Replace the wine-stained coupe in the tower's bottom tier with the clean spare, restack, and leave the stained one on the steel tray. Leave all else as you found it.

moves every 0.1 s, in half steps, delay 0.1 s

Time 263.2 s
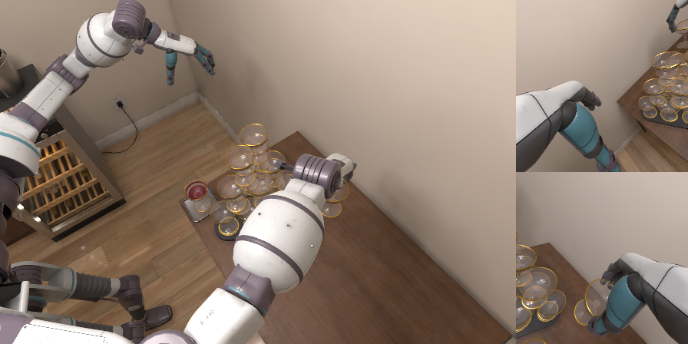C554 R526700378500600501562499578077t522509653i530607655m506607654e451640259 L421676482500600500405500470119t521513652i530370654m506370654e301680501

R435430545498486502500
R424448552500486500500e496464513
R415472558500486500500
R409486562500488500500
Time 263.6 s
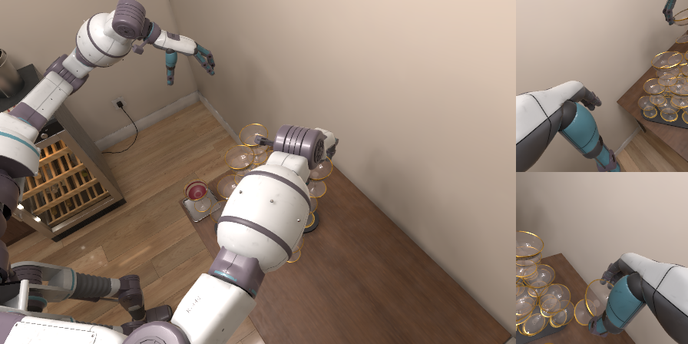C554 R514685387500600500555500584077t522509653i530607655m506607654e450633262 L421676482500600500405500470119t521513652i530370654m506370654e301680501

R407502563500488502500
R409506562500490502500
R417512557500490502500
R428520552500492500500e502492528
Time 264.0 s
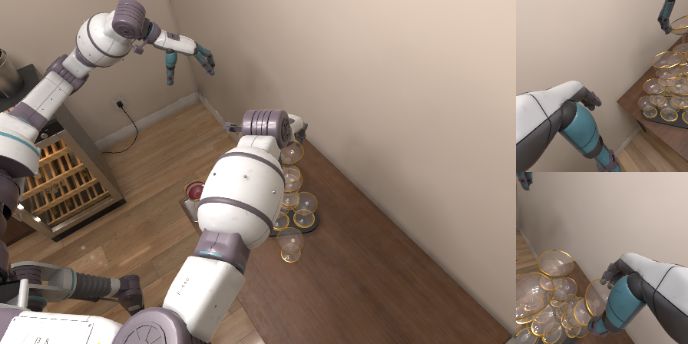C554 R495684399500600500548500588077t522509653i530607655m506607654e450630266 L421676482500600500405500470119t521513652i530370654m506370654e301680501

R454528532
R478528513500498500500
R494518503
hold
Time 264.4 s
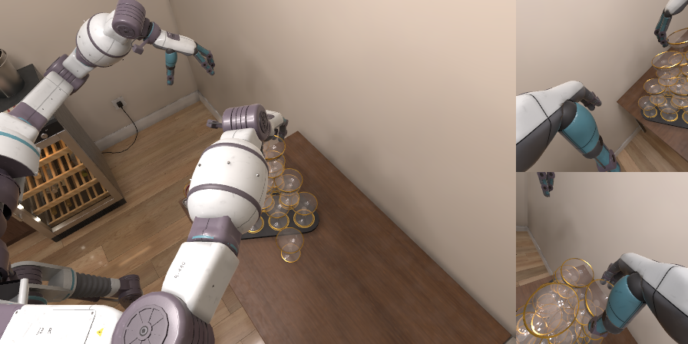C554 R485688407500600500545500589077t522509653i530607655m506607654e450630270 L421676482500600500405500470119t521513652i530370654m506370654e302680501

hold
hold
hold
hold
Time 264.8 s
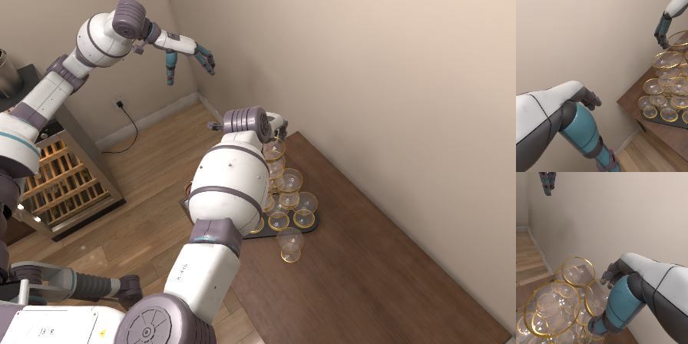C554 R485690407500600500544500590077t522509653i530607655m506607654e451630270 L421676482500600500405500470119t521513652i530370654m506370654e301680501

R502504498
R504510497502500502500
R504520497
R502524498
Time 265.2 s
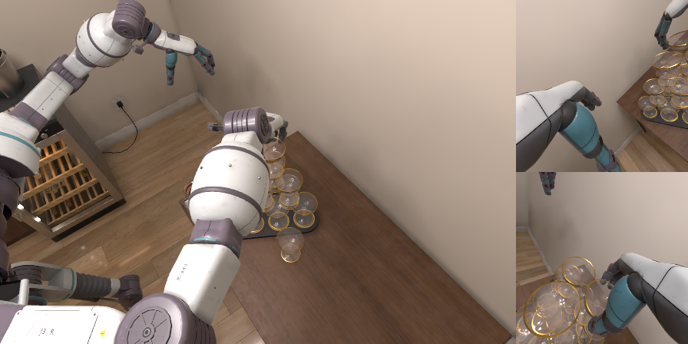C554 R485690407500600500544500590077t522509653i530607655m506607654e451631270 L421676482500600500405500470119t521513652i530370654m506370654e301680501

R500522498
R500514500
R500506500
hold
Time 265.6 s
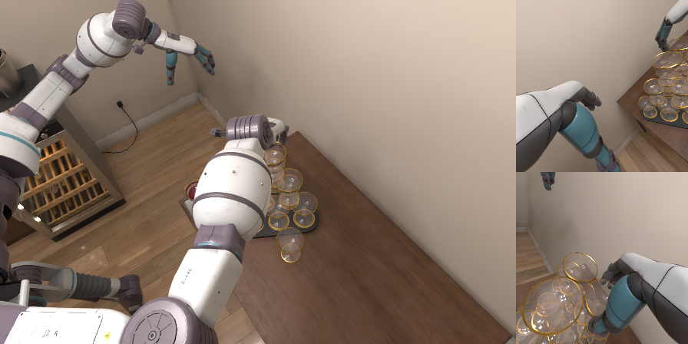C554 R485695406499600501544500590077t522509653i530607655m506607654e451633269 L421676482500600500405500470119t521513652i530370654m506370654e301680501

hold
R500502500500498500500t501506500i500497500m500497500
Rt500499500i500499500m500499500
R500500500i500501500m500501500
hold
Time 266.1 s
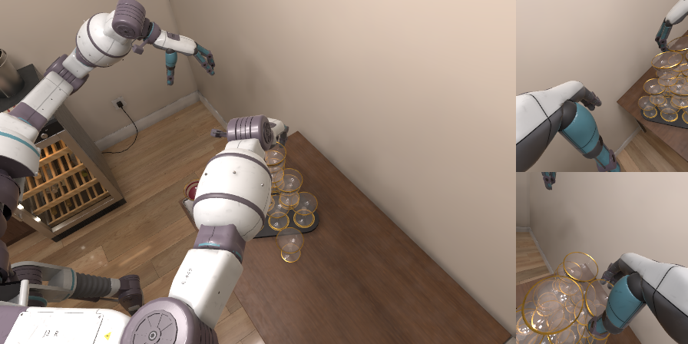C554 R485695406499600501544500590079t522508653i530608655m506607654e451634269 L421676482500600500405500470119t521513652i530370654m506370654e301680501

Rt499500500i500501500m500501500
R500498500t500499500i500501500m500502500
R500486500t500495500i500506500m500506500
R500470498t500491500i500509500m500509500
R502444488500502500500t500489500i500511500m500510500
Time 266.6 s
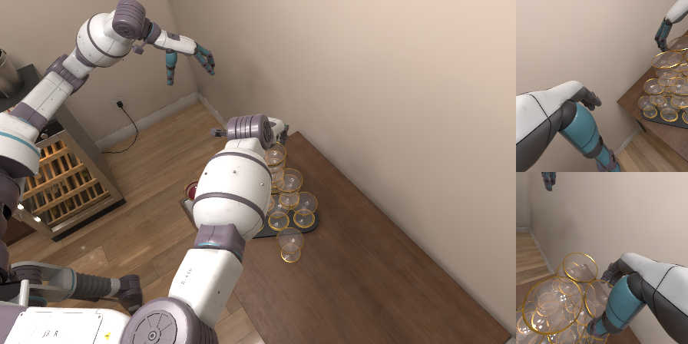C554 R485693406499600501544500590088t522504653i530613655m506612654e451634269 L421676482500600500405500470119t521513652i530370654m506370654e301680501

R506430471500506500500t500490500i500509500m500509500e489462475
R514444440500514500500m500506500e485468448
R520476409500520500500i499501500e482480424
R526504390500526500500e480496410
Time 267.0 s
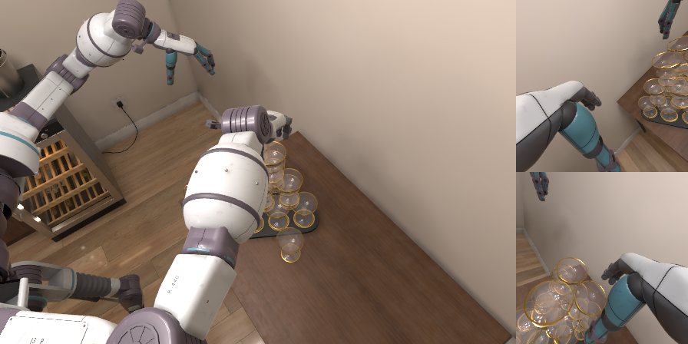C554 R487682398500600501549499587110t522493653i530624655m506623654e449627264 L421676482500600500405500470119t521513652i530370654m506370654e301680501

R528510389500528500500e476496408
R526528396498528502500e477504418
R524548406498530500500e481514432
R518572425498530500500e487524449
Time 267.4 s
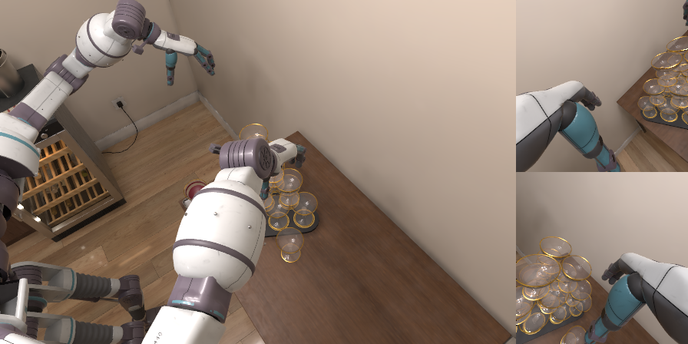C554 R492686376499600501565500576110t522492653i530623655m506623654e445627246 L421676481500600500405500470119t521513652i530370654m506370654e301680501

R514588442498528500500e493530465
R511604460498524500500e499534480
R508610473498520500500
R504610485498512498500
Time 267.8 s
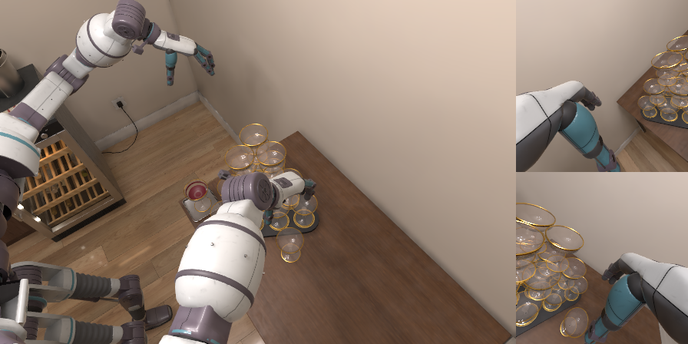C554 R495705365499600501579500562110t522492653i529623655m506623654e443633237 L421676482500600500405500470119t521513652i530370654m506370654e301680501

R501614492
R499614496e509550505
R500610500e509550509
R500606500e507552509
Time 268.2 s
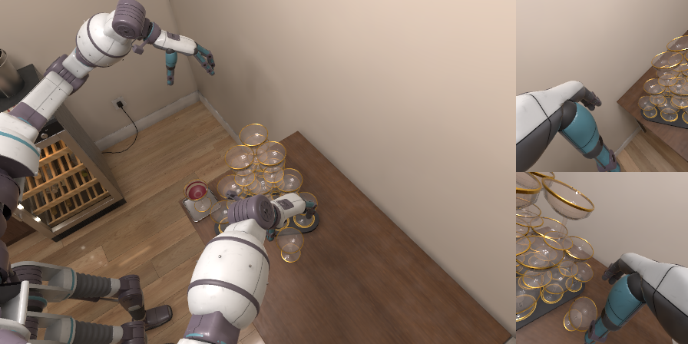C554 R496727363500600500581500559110t522492653i530623655m506623654e445643238 L421676482500600500405500470119t521513652i530370654m506370654e301680501

R500600500e508552511
R502572500
R500550500
R500520500
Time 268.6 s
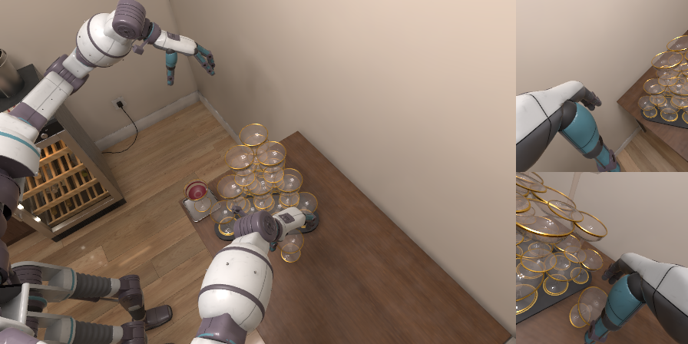C554 R496745363500600500581501559110t522493653i530623655m506623654e446653241 L421676482500600500405500470119t521513652i530370654m506370654e301680501

hold
hold
hold
hold
R500514500
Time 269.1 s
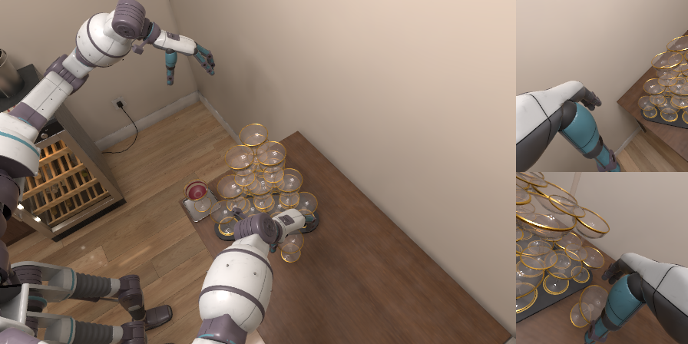C554 R496747363500600500581500559110t522493653i530623655m506623654e446655241 L421676482500600500405500470119t521513652i530370654m506370654e301680501

R498528498
R498538498
R500534500
R500524500
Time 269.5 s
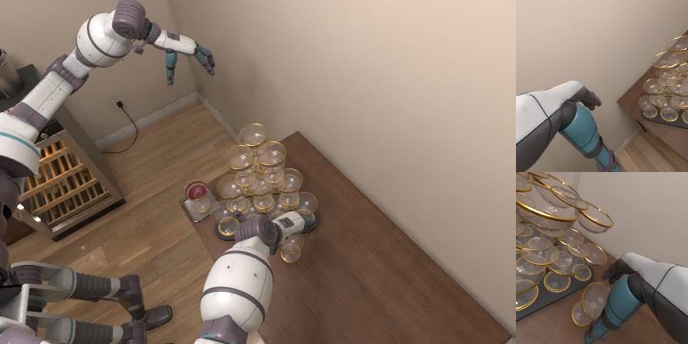C554 R495751363500600500581500559110t522492653i529623655m506623654e446657241 L421676482500600500405500470119t521513652i530370654m506370654e301680501

hold
hold
hold
hold
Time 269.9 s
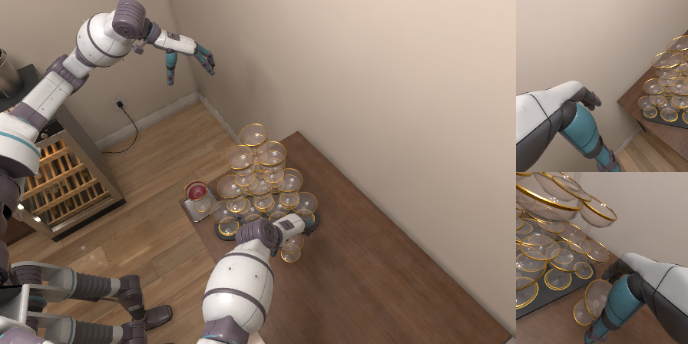C554 R495754363500600500581500559110t522492653i530623655m506623654e446659242 L421676482500600500405500470119t521513652i530370654m506370654e301680501

Rt500503500i500498500m500496500
Rt500506500i500495500m500493500
Rt500509500i500492500m500490500
Rt500510499i500490499m500490500
Rt500510499i500490499m500489500
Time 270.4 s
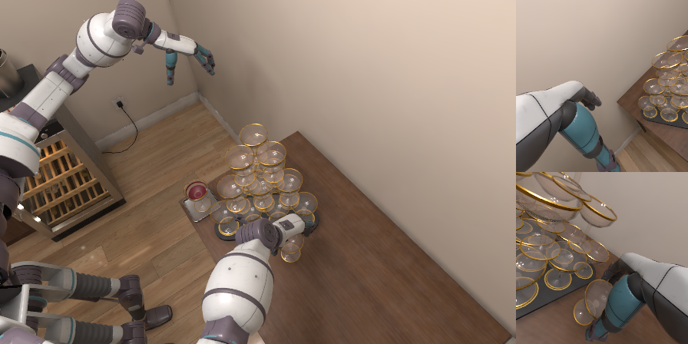C554 R495754363500600500581500559097t522499654i529617655m506616654e446659242 L421676482500600500405500470119t521513652i530370654m506370654e301680501

Rt499510500i500491500m500489500
Rt499510500i500499500m500490500
Rt500503500i500498500m500501500
Rt500508500i500495500m500500499
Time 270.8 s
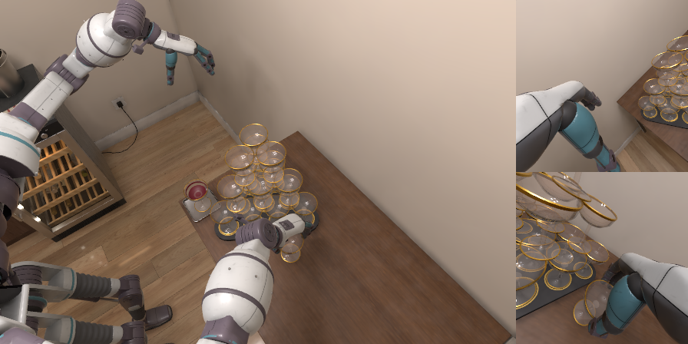C554 R495754363500600500581500559079t521508653i529609655m506606655e446659242 L421676482500600500405500470119t521513652i530370654m506370654e301680501

Rt500512500i500491500m500497499
Rt500512500
Rt501513500i500490500m500495500
hold
Ri500491500
hold
R500498500
R500484500
R500466500
R500432500e497460490
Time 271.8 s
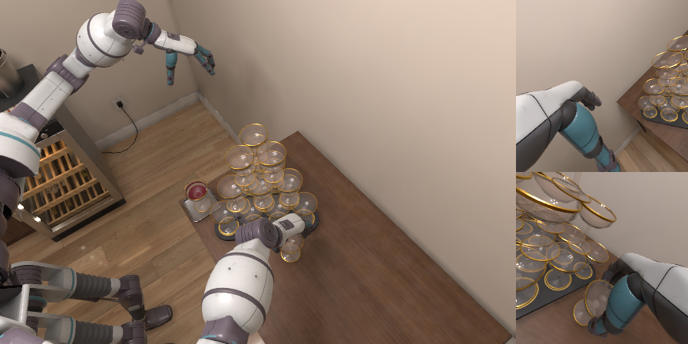C554 R495752363500600500581500559078t522509653i530607654m506607655e446659241 L421676482500600500405500470119t521513652i530370654m506370654e301680501

R500406500e494446489
R498386502e492436487
R498382500e490436485
R498382500500500502500e490440487
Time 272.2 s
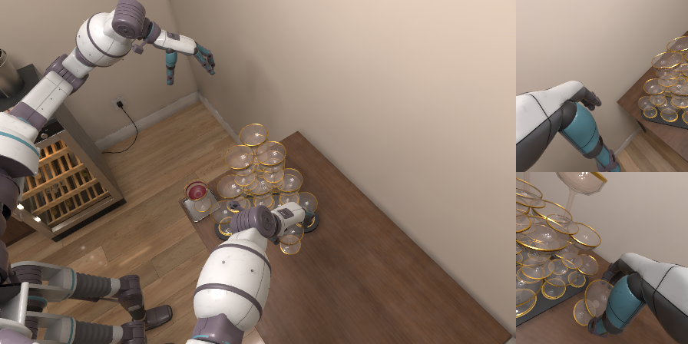C554 R495733363500600500581500559078t522509653i530607654m506607655e445649239 L421676482500600500405500470119t521513652i530370654m506370654e301680501

R500380500e491444491
R499380504e489442493
R497378508500498500500e490442499
R496376513500496500500e491442505
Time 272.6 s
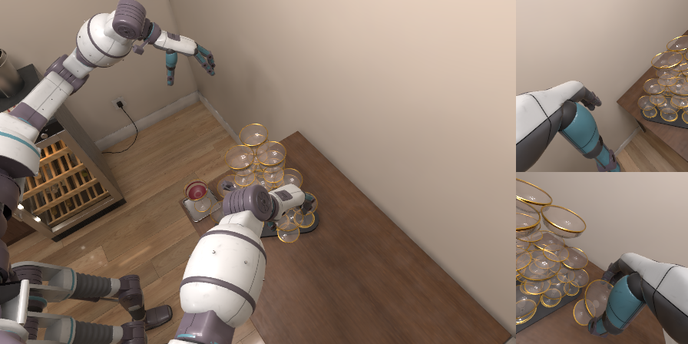C554 R495713363500600500581500559078t522509653i530607654m506607655e443638237 L421676482500600500405500470119t521513652i530370654m506370654e301680501

R490388517498492502500e493452507
R490382528500490500500e494450515
R484386534500488500500e497452525
R480394545500486500500e500454532
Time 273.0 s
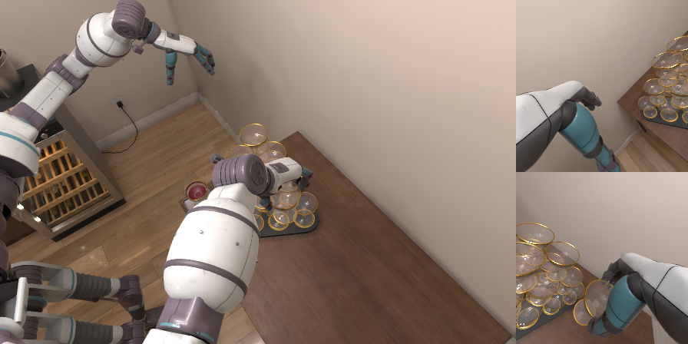C554 R493686368500600500577500564078t522509653i530607654m506607655e441627238 L421676482500600500405500470119t521513652i530370654m506370654e301680501

R475400556500486500500e502454544
R469406571500486500500
R464420581500486500500
R460436590500484500500
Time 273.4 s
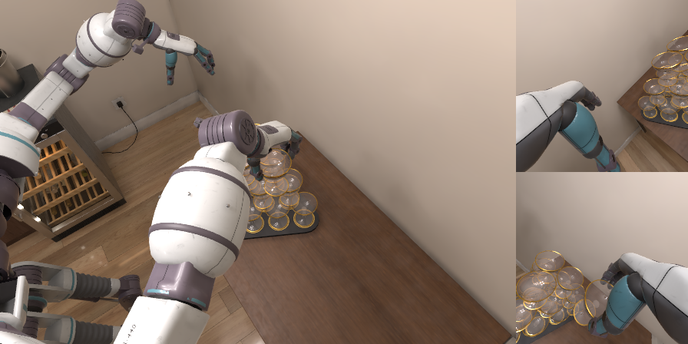C554 R488666380500600500571500571078t522509653i530607654m506607655e442617246 L421676482500600500405500470119t521513652i530370654m506370654e302680501

R458444596500486500500e509468584
R457452601500488500500e506466588
R455462601500488500500e503472584
R458494590500488500500e506490576
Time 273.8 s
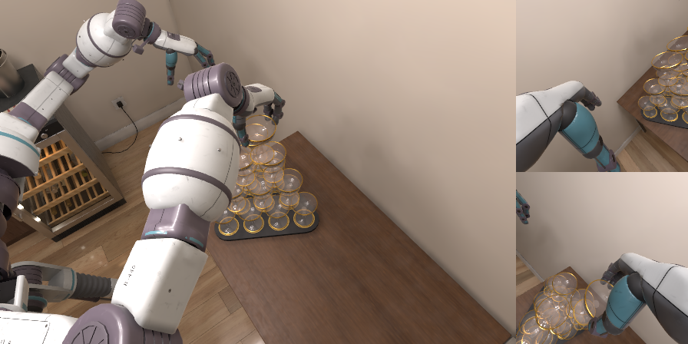C554 R481656397500600500564500577078t522509653i530607654m506607655e444611263 L421676482500600500405500470119t521513652i530370654m506370654e302680501

R466524575500492500500e508504563
R480538545502496500500e508514533
R494536517e505512509
R500528498
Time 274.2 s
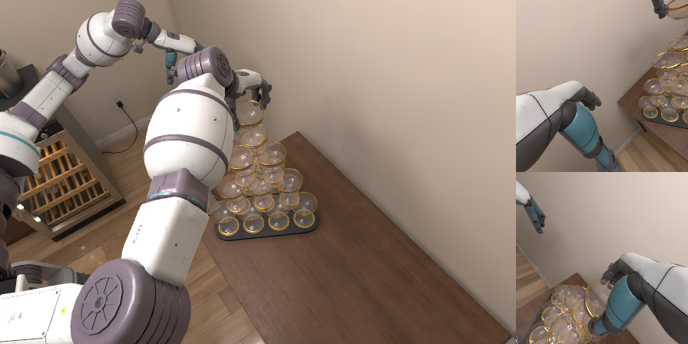C554 R473659413500600500559501581078t522509653i530607654m506607655e445610276 L421676482500600500405500470119t521513652i530370654m506370654e301679501

hold
hold
hold
R500502502
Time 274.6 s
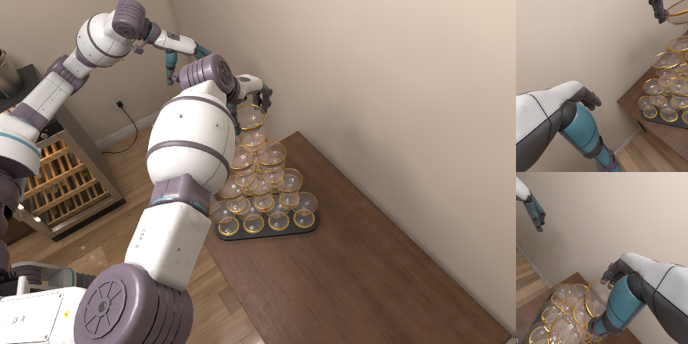C554 R473661412500600500559500581078t522509653i530607654m506607655e445611276 L421676482500600500405500470119t521513652i530370654m506370654e302680501

hold
hold
R502500500
hold
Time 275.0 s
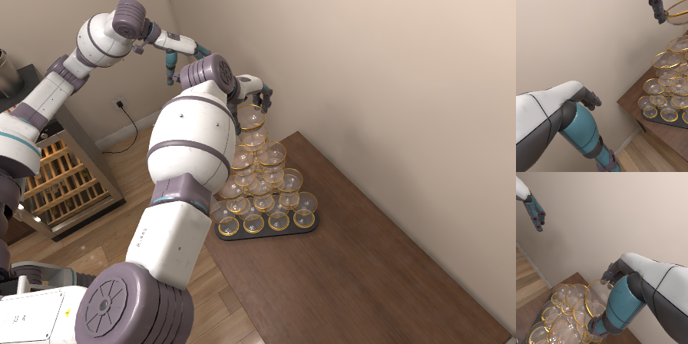C554 R473662413499600500559500581078t522509653i530607654m506607655e445612276 L421676482500600500405500470119t521513652i530370654m506370654e302680501

hold
hold
R500504500
R500510498498500498500
R500518498
